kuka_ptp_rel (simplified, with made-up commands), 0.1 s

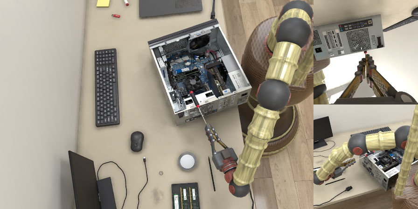R joints -80 56 38 50 -49 112 163, 308 448 180, 56 -83 -5, 82 55 15, 0. Torso joints 260. Camera 274 943 1541, 19 -38 -90, -97 -21 -12

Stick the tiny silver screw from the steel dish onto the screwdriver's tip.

; hold
